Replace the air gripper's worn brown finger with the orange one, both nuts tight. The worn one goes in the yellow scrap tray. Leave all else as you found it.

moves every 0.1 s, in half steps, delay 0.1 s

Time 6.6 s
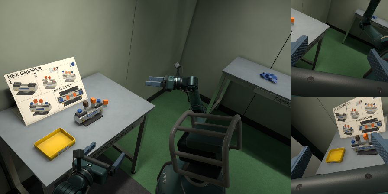C535 R525631474403517518523531592110e610684491 L490652377540516590592489462110e466715307

hold
R500496500 L500496500
R500486500e500484500 L500484500e500484500
R500470500e502470501 L500470500e500470500
R500456500e498458499 L500456500e500458500
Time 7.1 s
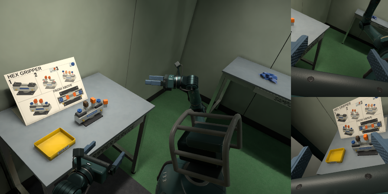C535 R525629474403517518523531592110e610683491 L490649377540516590592489462110e466714307

R500448500e492450500 L500448500e496448501
R500450500e494452500 L500450500e498450501
R500454500e500454500 L500454500e500454500
R500454500e502454501 L500454500e500454500
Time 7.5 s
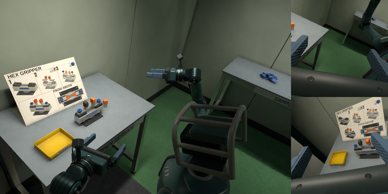C535 R525618474403517518523531592110e609673491 L490639377540516590592489462110e465704307

R500456500e502456501 L500456500e500458500
R500456500e500456500 L500458500e500458500
R500458500e500458500 L500460500e500460500
R500460500e500460500 L500460500e500460500
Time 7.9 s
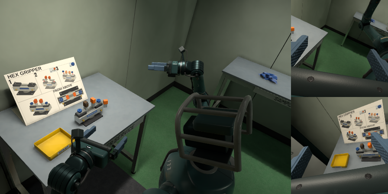C535 R525609474403517518523531592110e609664491 L490630377540516590592489462110e465694307

R500462500e500462500 L500460500e501460498
R500466500e504464499 L500466500e502466499
R500476500e511472499 L500476500e507476498
R500490500
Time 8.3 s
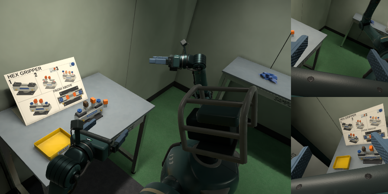C535 R525601474403517518523531592110e610654491 L490622377540516590592489462110e466685307

hold
hold
hold
hold
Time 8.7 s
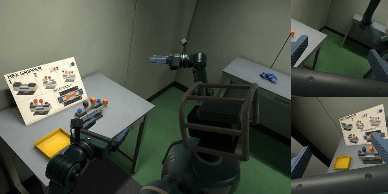C535 R525601474403517518523531592110e610654491 L490622377540516590592489462110e466685307

B501500500
B508499500
B519498501
B533496501
B545495502
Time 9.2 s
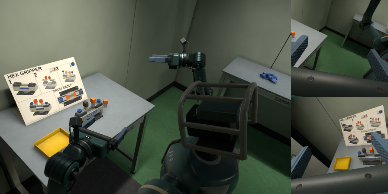C535 R523600476403517518523531592110e608654494 L488621379540516590592489462110e464685309

B555494502
B561493502
B564493502
L499500502 B564493502
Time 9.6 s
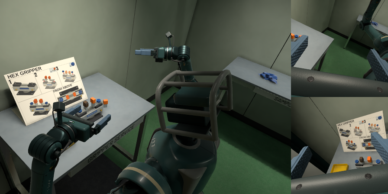C535 R506600491403517518522531592110e591654509 L472621393539516591592489462110e448685323

B562493502
B557494502
B549495502
B538496502
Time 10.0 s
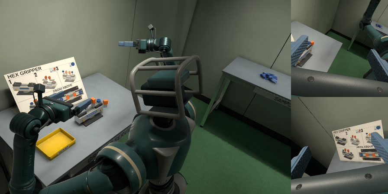C535 R483601511403517517522531592110e567654530 L450622413539516591592489463110e425685344

B526497501
B513498500
hold
hold
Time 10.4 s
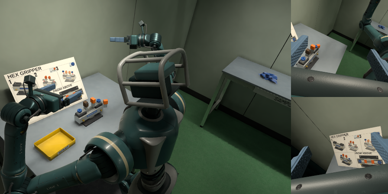C535 R475601517403517517521531593110e561654535 L443622419538516591592489463110e420685348

hold
hold
hold
hold
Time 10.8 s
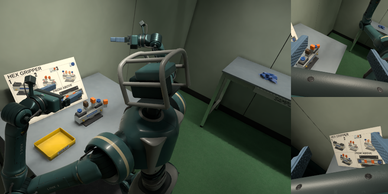C535 R476601517403517517521531593110e562654535 L443621419538516591592489463110e420685348

L500510508499502512460
L498524522498506529460
L497544541495512553460
L494560557494518573460
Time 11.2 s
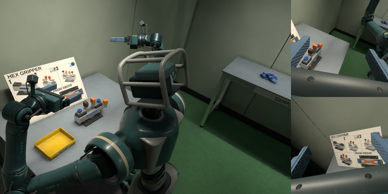C535 R476601517403517517521531593110e561654535 L443624421538520590592497461099e420684350

L493572567492526587460
L492578571491534591460
L492580571489544590464
L492580571487550588500e487470552
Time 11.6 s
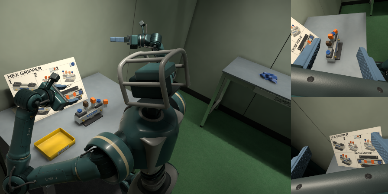C535 R476601517403517517521531593110e561654535 L442638434535547581570545444063e417681359

L490580570486556585500e487464544
L490578570483562580500e486450540
L490576570483568574500e488442542
L489576568481570567500e493446552
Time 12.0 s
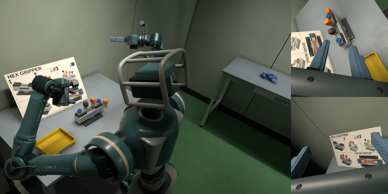C535 R476601517403517517521531593110e561654535 L441655449527574562506563422036e414673370

L489576568478576562500e497442560
L489576568475580557500e506440574
L489574568473584551500e513444579
L491572568471586542500e523446588
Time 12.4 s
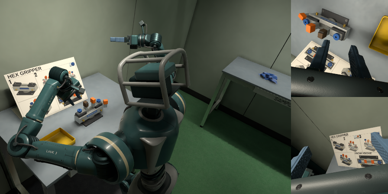C535 R476601517403517517521531593110e561654535 L438671463516592536439537430036e414661382

L489574568469586535500e533454597
L488576563469580529500e545472596
L489576553476558518500
L491568539487532509500
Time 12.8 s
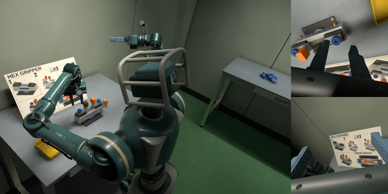C535 R476601517403517517521531593110e562653535 L436689478502600504402503482036e423652405

L491550524495514503500
L494534513499504502500
L498516508
hold
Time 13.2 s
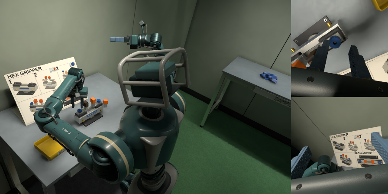C535 R476601517403517517521531593110e562654535 L435698482500600499400500492036e425654409

hold
L500500500
hold
L506508502
L511516505
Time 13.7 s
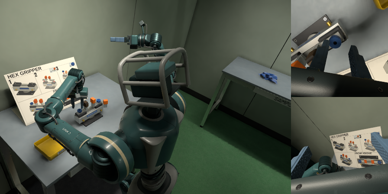C535 R476601517403517517521531593110e562654535 L435699483500600500400500491036e425655409

L511530505
L507538504
L503534503
L502520501
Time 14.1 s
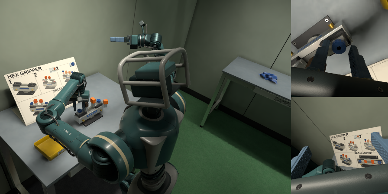C535 R476601517403517517521531593110e562654535 L437705484500600500400500491036e426658410

L500510500
hold
hold
hold
L500500500500500500480
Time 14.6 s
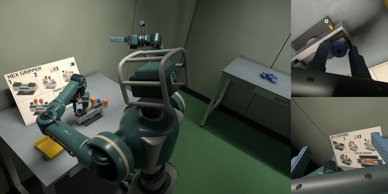C535 R476601517403517517521531593110e562654535 L437707484500600500400500491036e426659410

hold
hold
hold
hold
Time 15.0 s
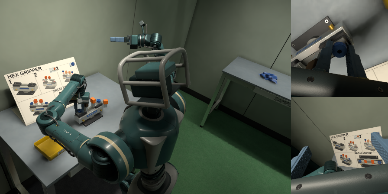C535 R476601517403517517521531593110e562654535 L437707484500600500400500491025e426659410

hold
L500500500500486500500
L500500500500458500500
L500500500500428500500
L500500500499402498500
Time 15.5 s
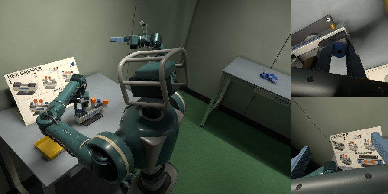C535 R476601517403517517521531593110e562654535 L437707484500600500404500472025e426659409

L500500500499388498500
L500500500499384498500
L500500500501384498500e500512500
L500500500500382500500
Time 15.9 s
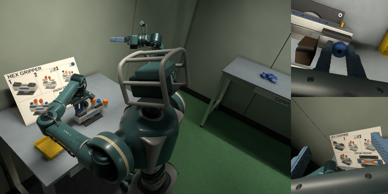C535 R476601517403517517521531593110e562654535 L437707484500600500463500407025e426661410

L500500500500382500500
L500500500501382498500
L500500500499384498500
L500500500499384498500e504514501
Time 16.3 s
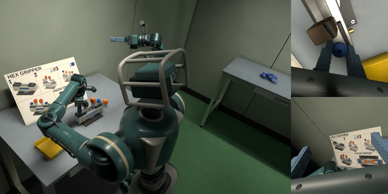C535 R476601517403517517521531593110e561654535 L437707484500600500536501407025e426662410

L500500500498382499500
L500500500498382499500
L500500500499382498500
L500500500499384498500
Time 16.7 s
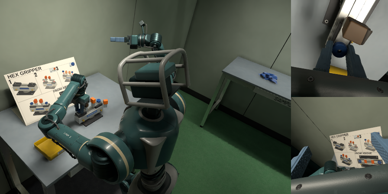C535 R476601517403517517521531593110e561654535 L437706484499600500594501466025e427664410

L500500500499384498500
L500500500499382498500e500500500
L500500500499382498500
L500500500501382498500
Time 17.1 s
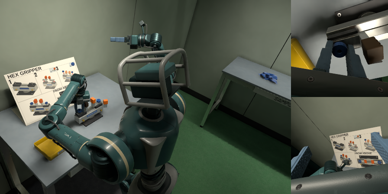C535 R476601517403517517521531593110e561654535 L437706484500600500588500548025e427665410

L500500500500384500500
L500500500498382499500e499492498
L500500500499384498500
L500500500499382498500
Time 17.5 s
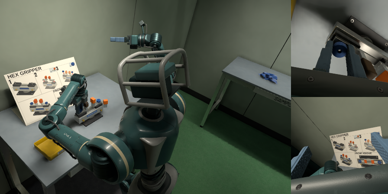C535 R476601517403517517521531593110e561654535 L437706484500600500522500598025e427665411

L500500500498384499500
L500500500498384499500
L500500500498382499500
L500500500499382498500
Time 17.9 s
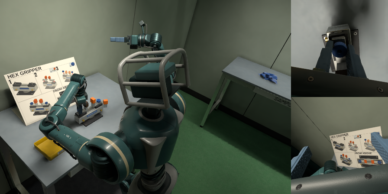C535 R476601517403517517521531593110e561654535 L437706484500600500442500581025e428667411

L500500500499408498500
L500500500499454498500
hold
hold
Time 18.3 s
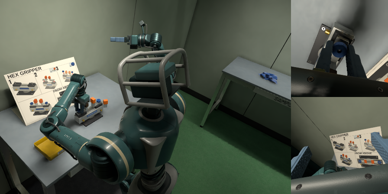C535 R476601517403517517521531593110e561654535 L437706484500600500409500541025e428668411

L500500500500528500510
L500500500500558500506
L500500500500588500500
L500500500500610500500
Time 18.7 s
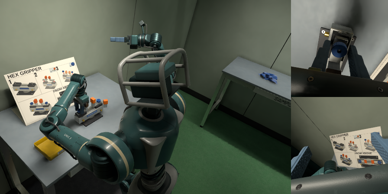C535 R476601517403517517521531593110e561654535 L437706484500600500423500564031e428667411

L498500499500622500500
L498500499502622501500
L500500500502622501500
L500498500502622501500
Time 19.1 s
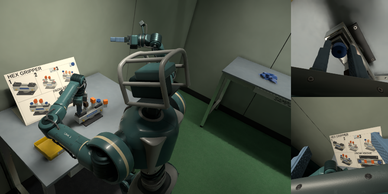C535 R476601517403517517521531593110e561654535 L437706484500600500499500600031e427665410

L500498500501624502500
L500500500501622502500
L500500500500622500500e500496500
L500500500500622500500
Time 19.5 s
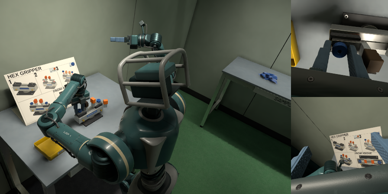C535 R476601517403517517521531593110e561654535 L437706484499600500577501564031e426662410

L502500501502624501500
L500500500502622501500
L500500500502622501500
L500500500502622501500
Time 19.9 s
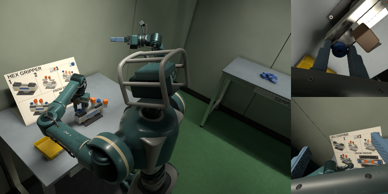C535 R476601517403517517521531593110e561654535 L437706484500600500598500480031e426661410

L500500500501624502500
L500500500501624502500
L500500500500622500500
L500500500500620500500
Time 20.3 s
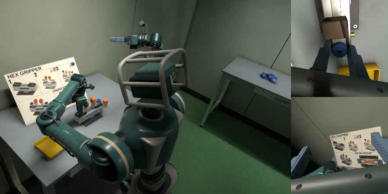C535 R476601517403517517521531593110e561654535 L437706484499600501545501411031e426659409

L500500500502622501500
L500500500502624501500
L500500500501622502500
L500500500499614502500
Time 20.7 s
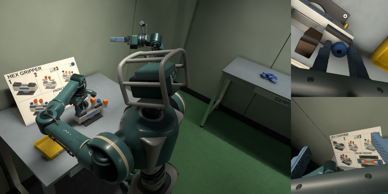C535 R476601517403517517521531593110e561654535 L437706484500600501460501409031e425658409

L500500500500574500500
L500500500500528500500
hold
hold
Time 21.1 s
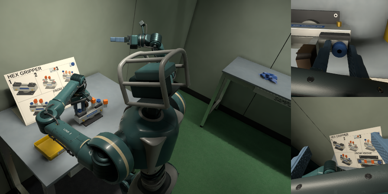C535 R476601517403517517521531593110e561654535 L437706484500600500424500435031e425657409

L500500500500472500491
L500500500500440500500
L500500500499410498500
L500500500499388498500e502514501
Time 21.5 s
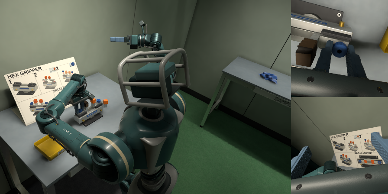C535 R476601517403517517521531593110e561654535 L437706484500600500446500416025e425657409

L500500500498380499495
L500500500500376500500
L500500500500376500500
L500500500498376499500
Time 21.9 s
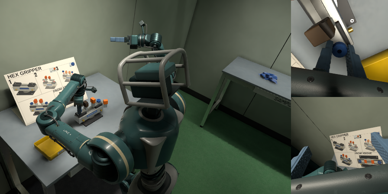C535 R476601517403517517521531593110e561654535 L437706484500600500530500405025e426659409

L500500500499378498500
L500500500499378498500
L500500500498376499500
L500500500498376499500
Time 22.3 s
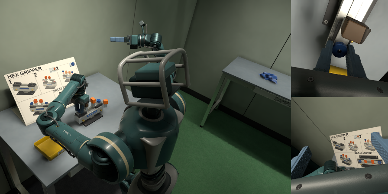C535 R476601517403517517521531593110e561654535 L437706484500600500593500463025e426660410

L500500500498376499500
L500500500500376500500e502512501
L500500500501376498500
L500500500499376498500
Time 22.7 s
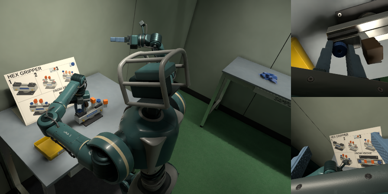C535 R476601517403517517521531593110e561654535 L437706484499600500587501550025e426661410

L500500500499376498500
L500500500498376499500
L500500500498376499500e504516499
L500500500498376499500
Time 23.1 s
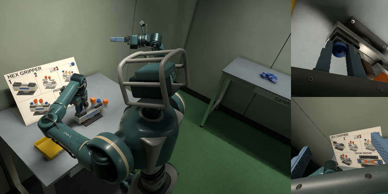C535 R476601517403517517521531593110e561654535 L437706484500600500515500599025e427663410

L500500500498378499500
L500500500498378499500
L500500500499378498500
L500500500499386498500
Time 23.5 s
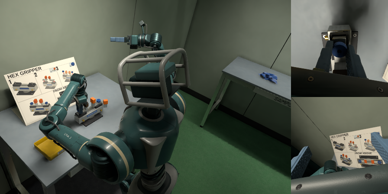C535 R476601517403517517521531593110e562654535 L437706484500600500432500574025e428666411

L500500500498426499500
L500500500500470500500
hold
hold
